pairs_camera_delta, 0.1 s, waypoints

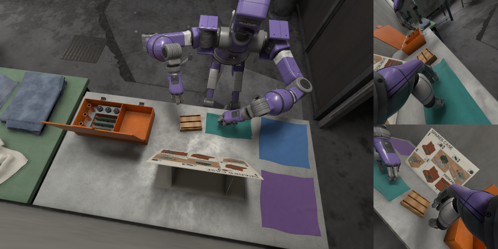R -38 -134 973, 0 46 89, 11 88 -46, 30, tips 15 24 124, 24 69 125, 7 70 126, -10 40 66. L 221 -8 1044, 0 46 89, 99 9 -5, 49, tips 15 -15 124, 24 -79 125, 6 -79 125, -10 -40 66. Base. Camera 955, 1 -46 -89

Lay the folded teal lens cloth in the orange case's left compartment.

R: position x=-4 y=+0 z=-1 rotation rx=+0.0 ry=-0.7 rz=-1.3 grip=+1 thumb thumb_x=+0 thumb_y=+0 thumb_z=+0 index index_x=+0 index_y=+1 index_z=+0 middle middle_x=+0 middle_y=+1 middle_z=+0 ring ring_x=+0 ring_y=-1 ring_z=-1 | L: position x=+1 y=+6 z=+11 rotation rx=-0.1 ry=-0.1 rz=-0.1 grip=-1 thumb thumb_x=+0 thumb_y=+0 thumb_z=+0 index index_x=+0 index_y=+0 index_z=+0 middle middle_x=+0 middle_y=+0 middle_z=+0 ring ring_x=+0 ring_y=+0 ring_z=-1 | base forward=+0 left=+0 turn_left=+0.0
